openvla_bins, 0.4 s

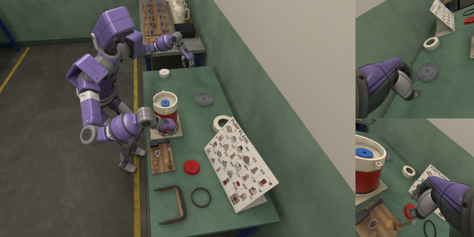R -54 78 1059, -1 66 75, 90 -32 29, 26, tips 15 26 124, 24 67 125, 6 68 125, -10 40 66. L 72 -395 1547, 0 67 74, -85 -38 35, 25, tips 15 -27 124, 24 -67 126, 6 -66 125, -10 -40 66. Base. Camera 1122, 0 -67 -75

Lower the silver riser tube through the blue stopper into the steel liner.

131 172 126 127 133 133 69 128 128 128 128 128 128 128 128 128 128 128 128 128 128 128 128 128 128 65 128 128 128 128 128 128 128 128 128 128 128 128 128 128 128
